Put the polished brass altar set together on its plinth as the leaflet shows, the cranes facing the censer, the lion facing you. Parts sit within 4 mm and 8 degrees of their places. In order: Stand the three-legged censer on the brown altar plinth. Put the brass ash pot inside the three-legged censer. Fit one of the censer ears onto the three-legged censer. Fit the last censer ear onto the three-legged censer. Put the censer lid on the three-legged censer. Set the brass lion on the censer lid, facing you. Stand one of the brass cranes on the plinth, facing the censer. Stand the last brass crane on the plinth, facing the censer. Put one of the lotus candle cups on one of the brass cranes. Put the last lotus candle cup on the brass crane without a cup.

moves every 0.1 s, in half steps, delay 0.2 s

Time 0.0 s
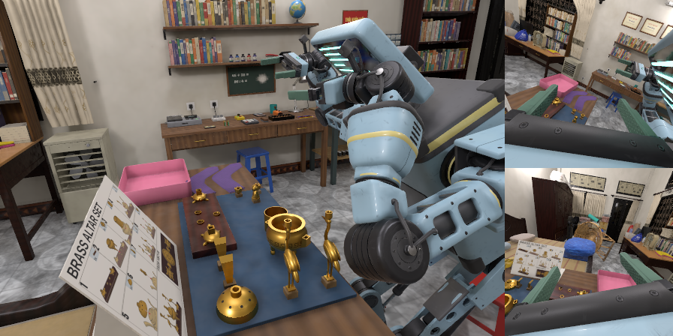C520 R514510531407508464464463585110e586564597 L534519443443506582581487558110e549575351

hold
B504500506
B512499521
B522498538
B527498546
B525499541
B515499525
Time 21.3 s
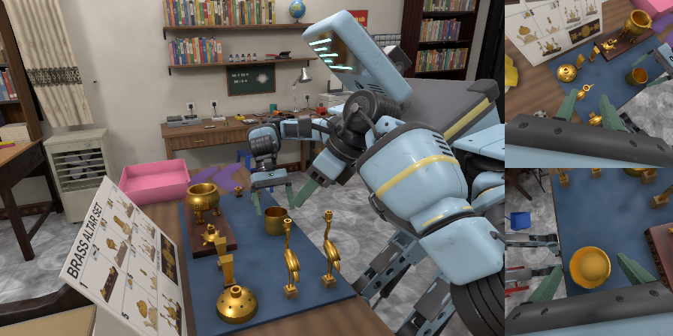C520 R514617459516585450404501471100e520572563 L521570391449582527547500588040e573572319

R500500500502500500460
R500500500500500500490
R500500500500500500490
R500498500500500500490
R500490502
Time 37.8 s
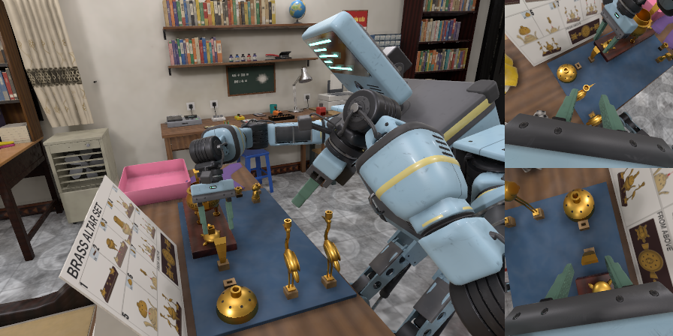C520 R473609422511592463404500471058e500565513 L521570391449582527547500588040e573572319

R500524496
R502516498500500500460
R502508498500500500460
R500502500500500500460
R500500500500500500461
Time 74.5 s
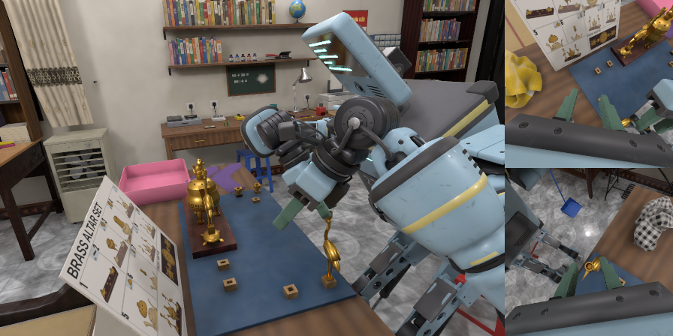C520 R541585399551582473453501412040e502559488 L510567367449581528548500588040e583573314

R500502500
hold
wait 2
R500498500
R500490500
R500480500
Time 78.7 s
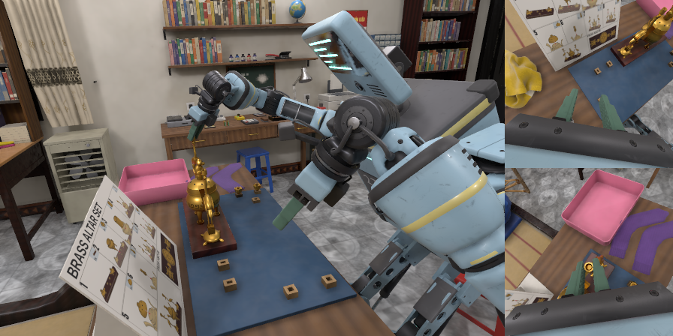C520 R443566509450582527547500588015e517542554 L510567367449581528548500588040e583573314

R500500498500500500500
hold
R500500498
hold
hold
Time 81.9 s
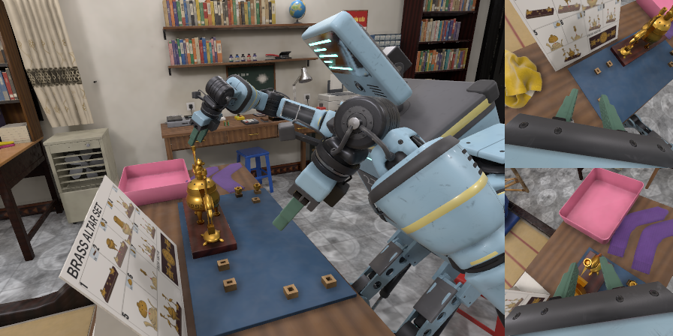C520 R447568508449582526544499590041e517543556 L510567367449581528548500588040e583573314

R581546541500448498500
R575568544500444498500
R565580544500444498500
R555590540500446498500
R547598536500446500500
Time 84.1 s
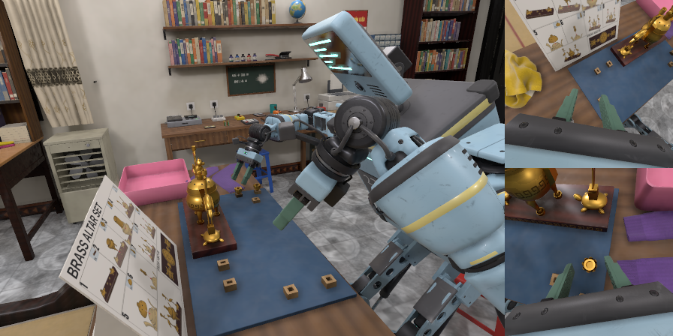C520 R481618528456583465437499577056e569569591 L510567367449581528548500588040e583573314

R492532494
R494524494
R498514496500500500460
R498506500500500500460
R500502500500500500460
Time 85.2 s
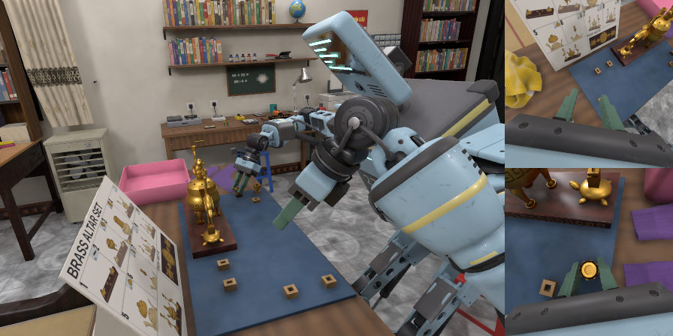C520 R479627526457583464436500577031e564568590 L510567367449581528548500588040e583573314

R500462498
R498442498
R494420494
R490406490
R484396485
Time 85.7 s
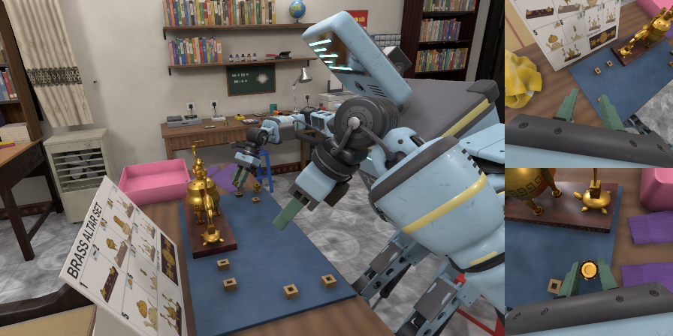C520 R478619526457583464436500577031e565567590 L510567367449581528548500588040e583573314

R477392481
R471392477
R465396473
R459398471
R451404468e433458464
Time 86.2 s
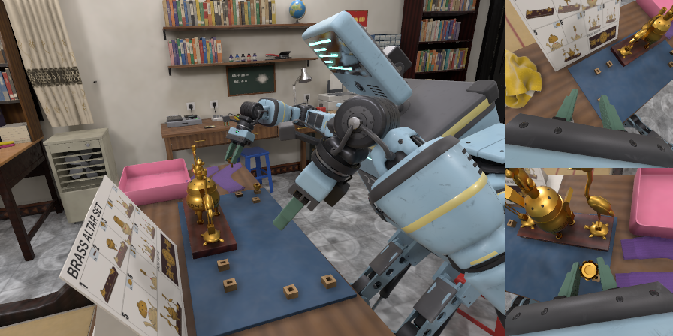C520 R473591522457583464436500577031e556564588 L510567367449581528548500588040e583573314

R439412466e431448458
R431420466
R423442465
R419462465
R431490474
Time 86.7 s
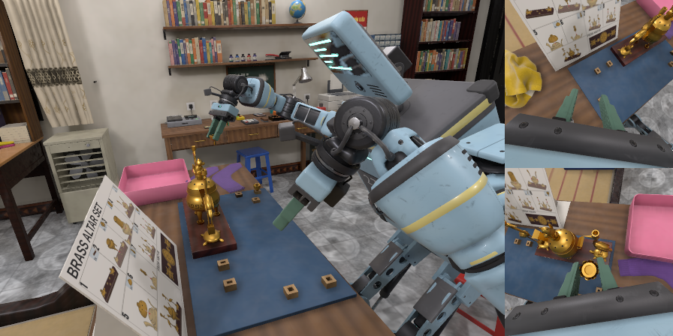C520 R459566513458583464436500577031e537552577 L510567367449581528548500588040e583573314

R451508482
R474516493
R492514498
R498508500
hold
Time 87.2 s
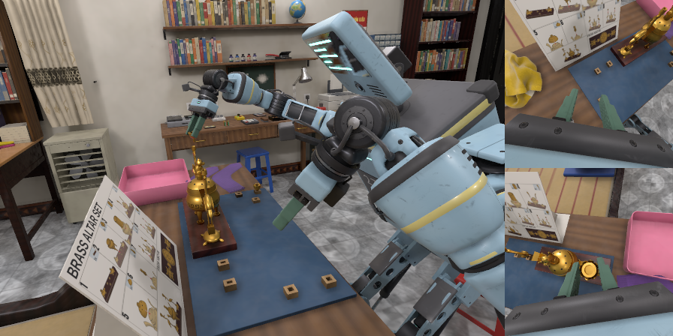C520 R443563507457583465436500577031e526547567 L510567367449581528548500588040e583573314

hold
hold
R500502500502502502500
R496504502502502504500
R496508502502500504500
R498514502
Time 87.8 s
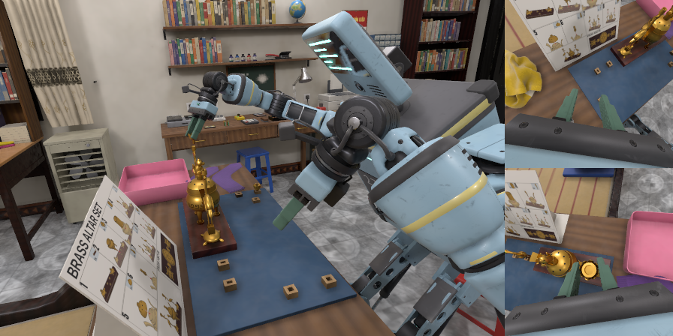C520 R443564506456583465437499577031e526548567 L510567367449581528548500588040e583573314

R500516500
R500514500
R500512500
R500510500
R500510500
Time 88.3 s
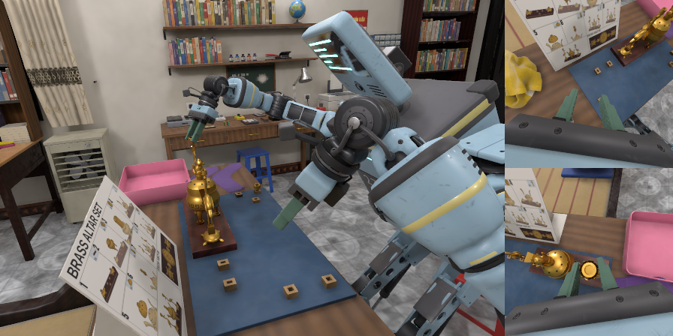C520 R442568507455582466437498577031e526549568 L510567367449581528548500588040e583573314

R500508500
hold
R500502500
hold
hold
R500502500500500500526
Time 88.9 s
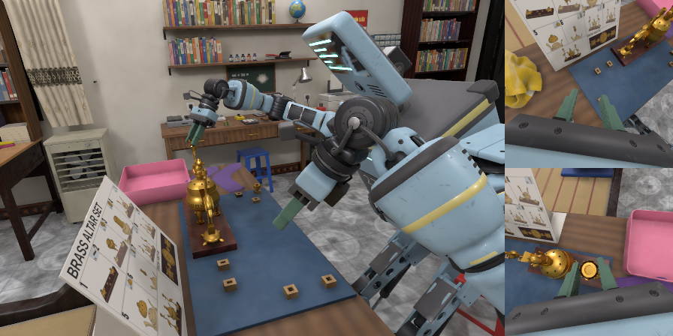C520 R442570507455582466437498577031e527550568 L510567367449581528548500588040e583573314

hold
hold
hold
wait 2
R502494502
R504484502e506488502
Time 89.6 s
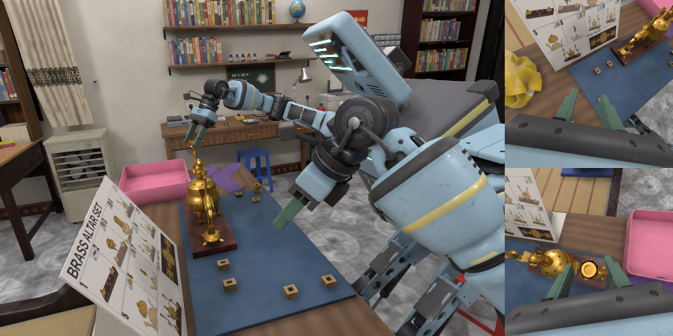C520 R442570507455582466437498577057e527550568 L510567367449581528548500588040e583573314

R512472506
R524462511498498500500
R543468519500496500500
R565482526500492500500
R583506533500488498500
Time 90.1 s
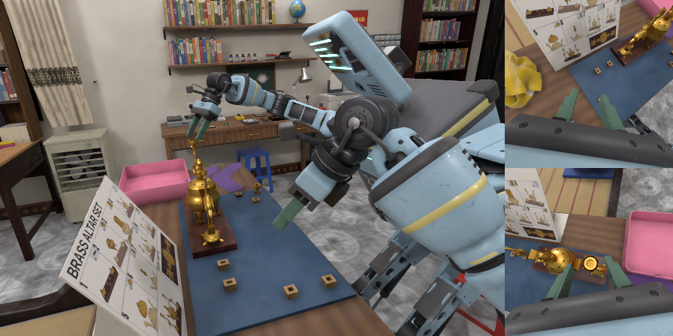C520 R446564509455582465436498577057e528548570 L510567367449581528548500588040e583573314

R591532539500486496500
R591552541502484496500
R589566541502484496500
R583574541500484498500
R577580539500484498500
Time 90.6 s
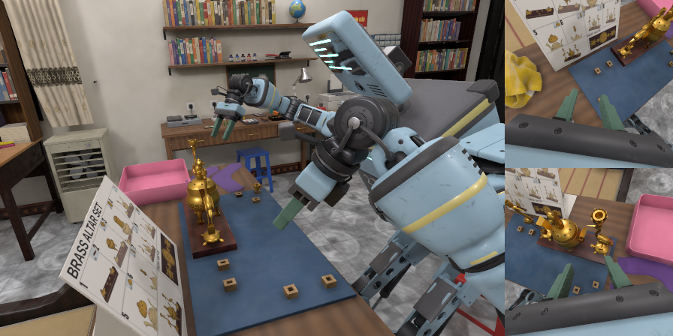C520 R469570518461583461427498569057e544556582 L510567367449581528548500588040e583573314

R571584538502484496500e585544525
R569588536502484496500e583544519
R565592536502484496500e582538513
R559594534502484498500e582532509
R549592528502486498500e570526504
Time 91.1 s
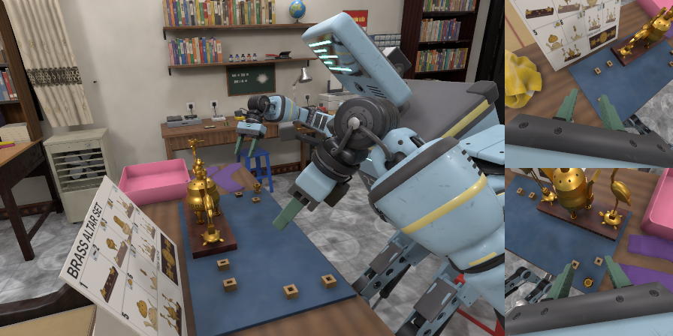C520 R489593529469584456418499557057e567569591 L510567367449581528548500588040e582574314

R537588521500488496500e548520500
R522568513500492498500
R510546504
R504524500
R500508500
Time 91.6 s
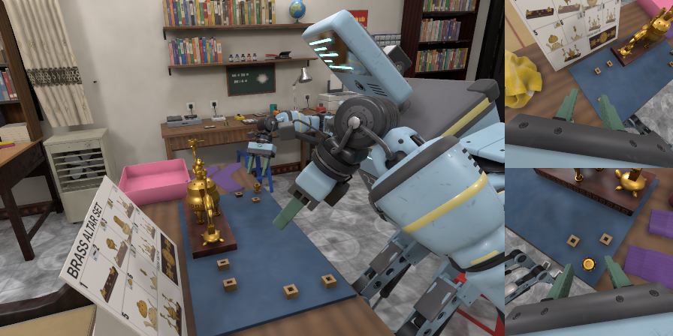C520 R500614535475585453412500548057e584575592 L510567367449581528548500588040e583573314

hold
hold
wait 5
R498506496502498500500
R498514494
R498524490500498498500
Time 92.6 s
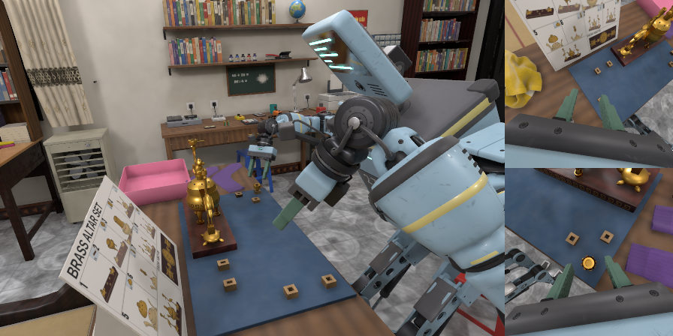C520 R500616535475585454412500548057e584575592 L510567367449581528548500588040e583573314

R498532488500498498500
R496534490
R496532492502500500500
R496524494
R498514496500500500460
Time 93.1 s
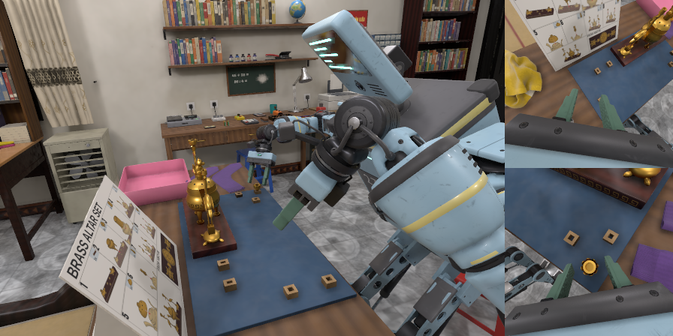C520 R499623532476586454412501547057e582573592 L510567367449581528548500588040e583573314

R500506498500500500460e502508500
R500502500500500500460
R500500500500500500464
R500498500
R500490500
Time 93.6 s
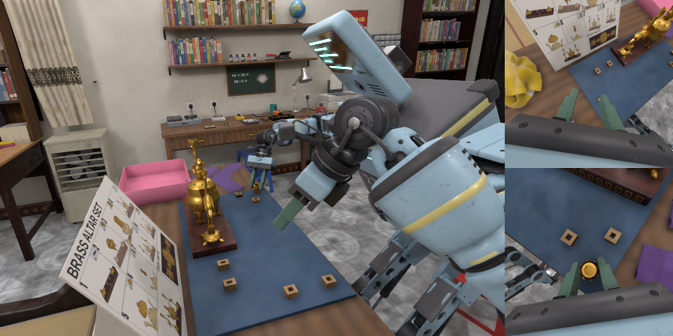C520 R499627531476586454412500547032e580574592 L510567367449581528548500588040e583573314

R500478498
R498456494
R495436484
R487420464
R478412445e440486496
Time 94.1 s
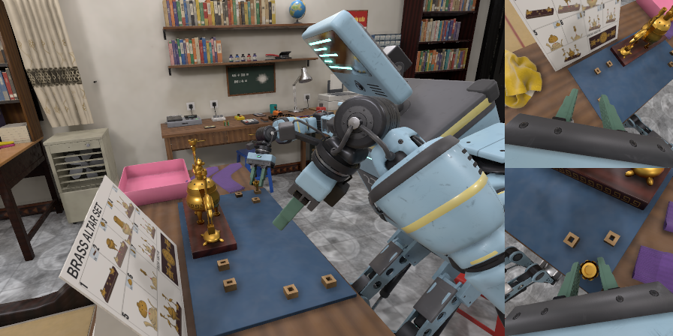C520 R498622531476586455412500547031e580573592 L510567367449581528548500588040e583573314

R470412429
R467416417
R465422411
R465424409
R463426407
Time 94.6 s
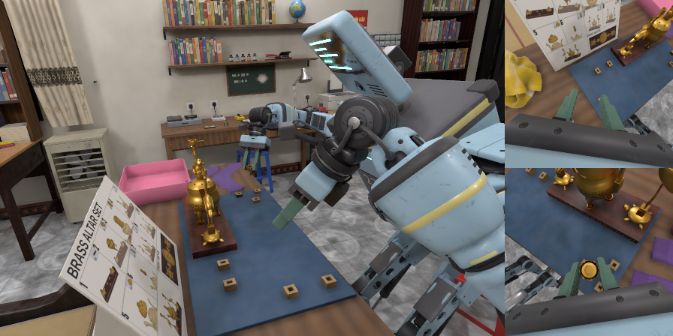C520 R492599515477586455412500547031e562567590 L510567367449581528548500588040e583573314

R461428405
R461430403e412440439
R461434403e420436431
R461436401498498502500
R461438399
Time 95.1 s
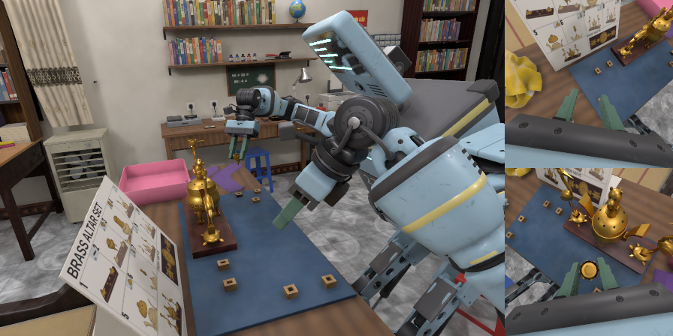C520 R482579489477586455412501547031e536552576 L510567367449581528548500588040e583573314

R459442399
R459446397
R459460397
R459474401e461466405
R467498419e472480425
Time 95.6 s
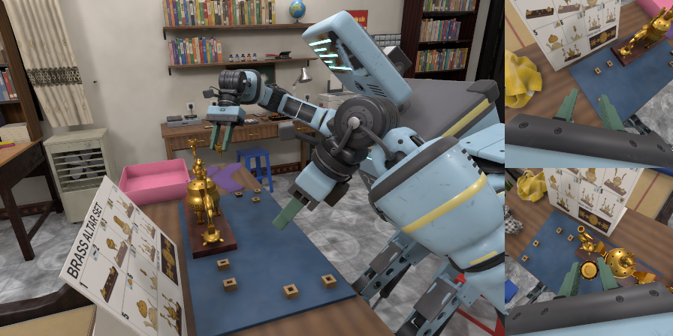C520 R471563462477586455411500546031e517538553 L510567367449581528548500588040e583573314

R476516441
R485522471
R494518492
hold
hold
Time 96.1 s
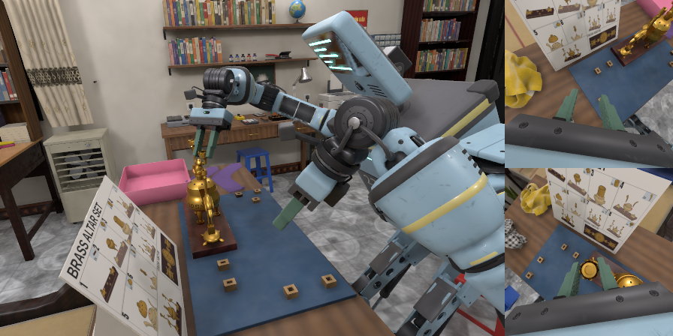C520 R463563442476586454411500546031e510534535 L510567367449581528548500588040e583573314

R500500500
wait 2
R496502502502502498500
R492506502
R492510502
R496512500
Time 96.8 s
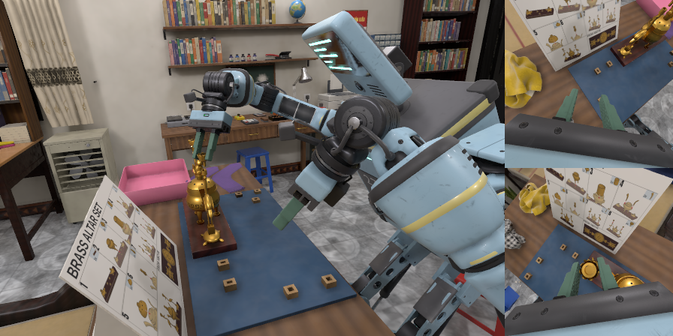C520 R463564442476586455412500547031e510535535 L510567367449581528548500588040e583573314

R500508500
R502506500
R500508500
R500512500
R500514500
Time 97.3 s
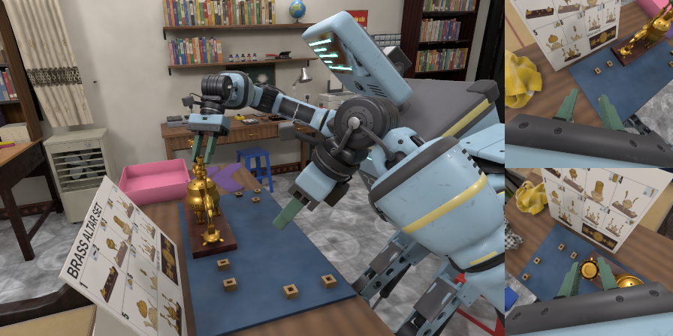C520 R462567442476586455412500547031e509536535 L510567367449581528548500588040e583573314

R500512500
R500508500
R500506500
R500504500
hold
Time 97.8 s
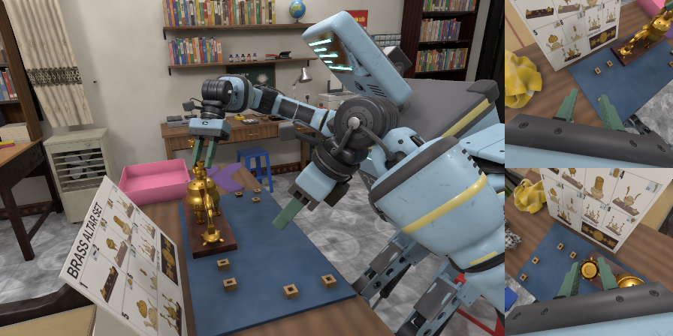C520 R462570442476586455412500547031e509537535 L510567367449581528548500588040e583573314

R500502500
hold
R500502500500500500525
hold
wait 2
R500498500
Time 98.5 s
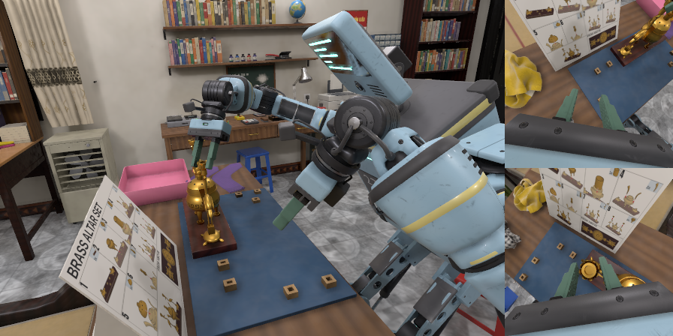C520 R462570443476586455412500547045e509537535 L510567367449581528548500588040e583573314

R502488502
R506476506
R516460513
R533450521
R561452530e527474539
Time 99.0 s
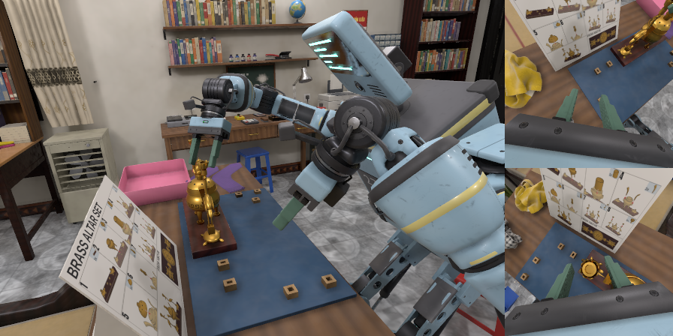C520 R462568443476586455412500547056e509536536 L510567367449581528548500588040e583573314

R583460541e530486553
R590466553e528508561
R582472561e522526559
R560480552e519520545
R535488537
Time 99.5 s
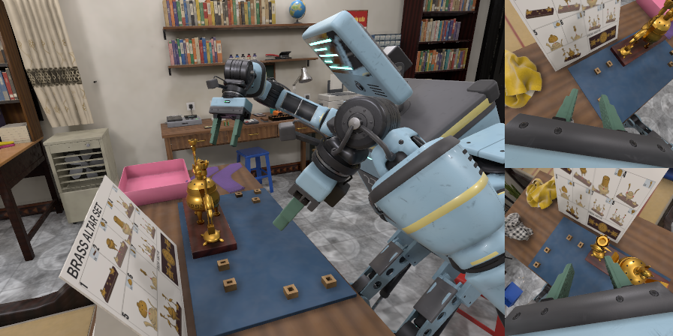C520 R479556452476586455412500547056e516533547 L510567367449581528548500588040e583573314

R515494519
R504498506
hold
R500500500
hold
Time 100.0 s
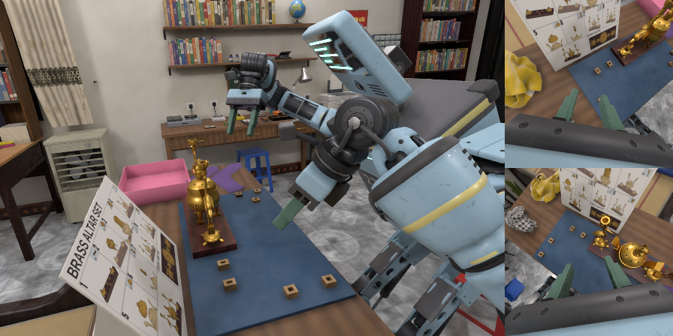C520 R488553461476586455412500547056e519536555 L510567367449581528548500588040e583573314

hold
hold
hold
hold
hold
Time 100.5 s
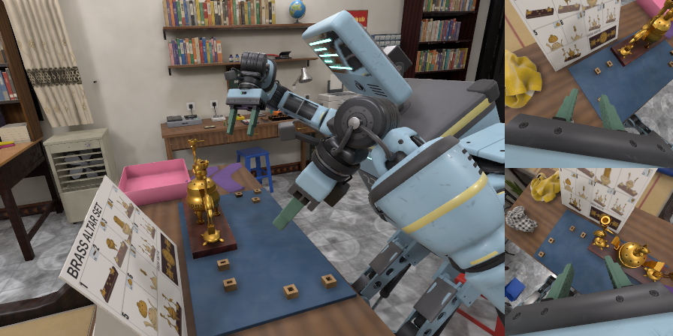C520 R489553461476586455412500547056e519536555 L510567367449581528548500588040e583573314

hold
hold
hold
hold
hold
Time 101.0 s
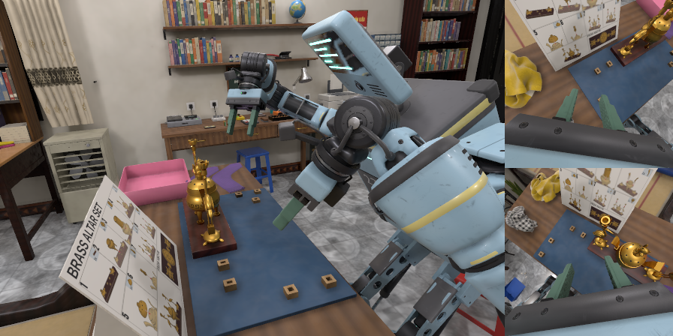C520 R489553461476586455412500547056e519536555 L510567367449581528548500588040e583573314

done
